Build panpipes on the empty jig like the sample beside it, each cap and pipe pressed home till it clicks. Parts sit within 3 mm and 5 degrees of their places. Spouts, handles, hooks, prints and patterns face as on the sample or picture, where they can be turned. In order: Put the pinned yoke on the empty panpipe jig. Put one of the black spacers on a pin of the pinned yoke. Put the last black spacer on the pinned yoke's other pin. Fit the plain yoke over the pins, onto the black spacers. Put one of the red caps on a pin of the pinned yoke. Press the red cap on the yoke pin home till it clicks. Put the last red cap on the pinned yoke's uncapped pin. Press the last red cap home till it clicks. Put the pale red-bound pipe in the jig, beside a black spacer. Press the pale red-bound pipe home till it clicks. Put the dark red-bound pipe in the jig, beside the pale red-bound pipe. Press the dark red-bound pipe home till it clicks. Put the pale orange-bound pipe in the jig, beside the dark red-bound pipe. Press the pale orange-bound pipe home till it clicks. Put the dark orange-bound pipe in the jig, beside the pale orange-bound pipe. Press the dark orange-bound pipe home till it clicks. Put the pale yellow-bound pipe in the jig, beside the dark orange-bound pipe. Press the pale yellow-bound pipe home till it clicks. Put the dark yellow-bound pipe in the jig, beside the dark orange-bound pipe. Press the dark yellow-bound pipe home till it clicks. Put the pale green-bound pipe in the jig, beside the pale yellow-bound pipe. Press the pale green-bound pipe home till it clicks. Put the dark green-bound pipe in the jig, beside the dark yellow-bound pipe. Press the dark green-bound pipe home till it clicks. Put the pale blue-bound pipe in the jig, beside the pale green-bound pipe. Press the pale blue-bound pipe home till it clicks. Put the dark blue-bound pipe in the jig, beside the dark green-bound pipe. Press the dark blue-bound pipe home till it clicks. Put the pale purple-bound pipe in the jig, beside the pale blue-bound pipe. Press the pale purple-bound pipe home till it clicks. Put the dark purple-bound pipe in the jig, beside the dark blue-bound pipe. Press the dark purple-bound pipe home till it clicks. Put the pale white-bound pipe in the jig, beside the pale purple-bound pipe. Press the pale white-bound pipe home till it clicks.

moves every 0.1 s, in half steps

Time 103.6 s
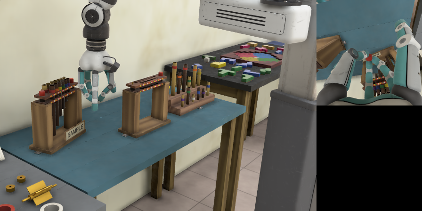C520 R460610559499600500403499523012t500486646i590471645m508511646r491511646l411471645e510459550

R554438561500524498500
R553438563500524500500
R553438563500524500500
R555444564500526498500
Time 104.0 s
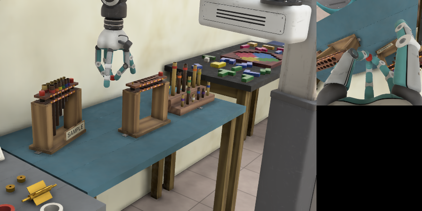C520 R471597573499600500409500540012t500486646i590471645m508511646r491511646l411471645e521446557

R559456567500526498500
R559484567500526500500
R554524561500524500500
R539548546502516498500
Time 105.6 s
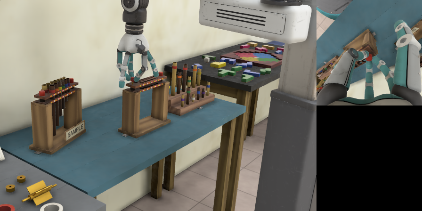C520 R485605590500600500420500560012t500486646i589471645m509511646r492511646l411471645e523450570

R502510500
R502506500
hold
hold
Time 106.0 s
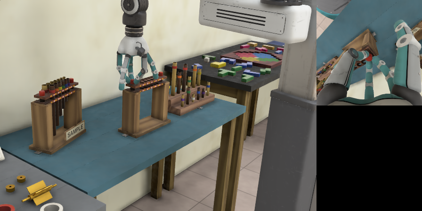C520 R485607590500600500420500560012t500486646i589471645m509511646r492511646l411471645e523451570

R504498499
hold
Rt500505497m497496498r503496498
R502500498t500499500m500499500r500499500
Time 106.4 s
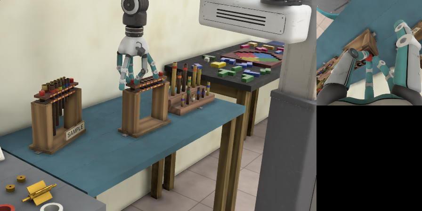C520 R485607590500600500420500560012t500486646i589471645m509511646r492511646l411471645e523451570

Rm500501500r499500500
R502500500t500499500m500501500r499501500
Rm501501499
Rt500499499r500501499
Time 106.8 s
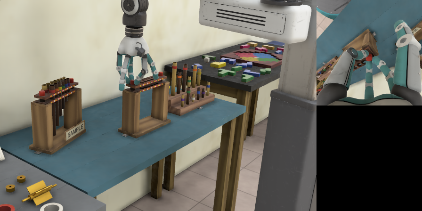C520 R485607590500600500420500560016t500484646i589471645m509513647r490513647l411471645e522451571

Rt500497499m502503499r498503499
Rt500497500m502502500
Ri503499499m502502500l497499499
Ri512496493m501502501l487496492
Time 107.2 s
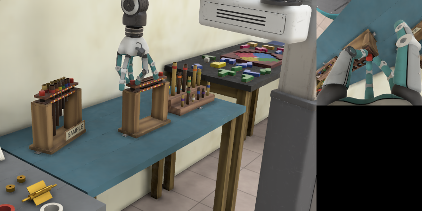C520 R485607590500600500420500560022t500481646i589471645m511514646r489515646l410471645e522451571

R502490500t500496501i516495491m503504501r498503501l487496492
R502474500t500492501i515495490m504507501r496506501l487496492
R490472510t500489500i512496491m506509500r494508500l488496491
R471482526t500490500i509497493m505508500r494508500l490497492
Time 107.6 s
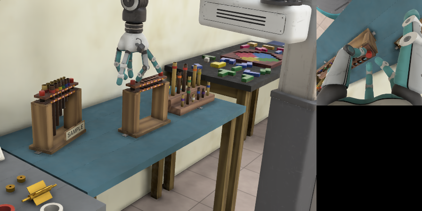C520 R485604591500600500420500560031t500476647i604466636m514519647r486519647l396466637e524449570

R469496528m504506500l495498495
R482504516i504499496
R494506507l497499498
R500508500l498499498
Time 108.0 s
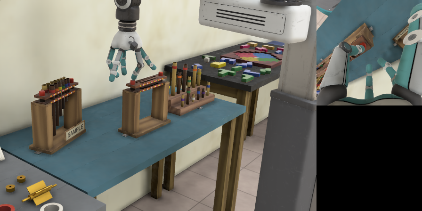C520 R479604595500600500420500560048t500468647i612464630m519526647r481525647l393465634e523452572

R502514498l496499497
R504522499l496499496
R502524498
Rl498499498
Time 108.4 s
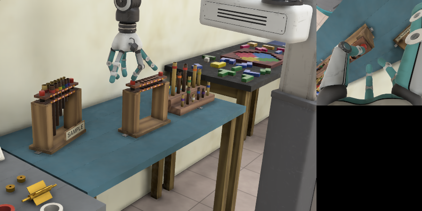C520 R480605595502600499420502560046t500471644i612464629m519526647r481526647l390464632e522453572

R500520500t500496503
Rt500496504
Rt500495504
R500510500t500494505l499500499
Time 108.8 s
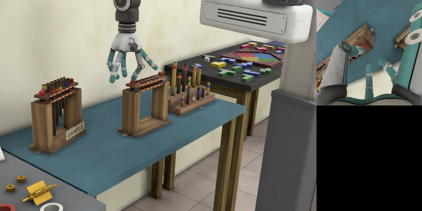C520 R480605595502600499420502560046t500471644i612463629m519526647r481526647l388463629e522453572

R500494502
R504466509t500499502m498497500r502497500
R516434520t500504500m495494500r504495500
R532428538501498504500t500510498m494491500r506492500
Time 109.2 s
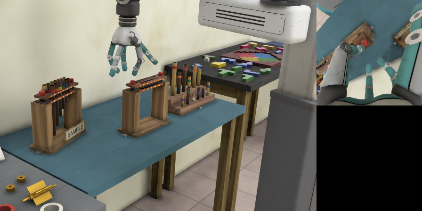C520 R480598597501600500420501560044t500469648i612464629m517524647r483524647l389464631e526447571

R548452562500496502500m496495500r503496500
R554476578500494500500t500507499m496495499r503496500
R557490583500494500500t500503500m499499500
R560494581502494500500t500503498i500500501m497496498r502497498l499500499
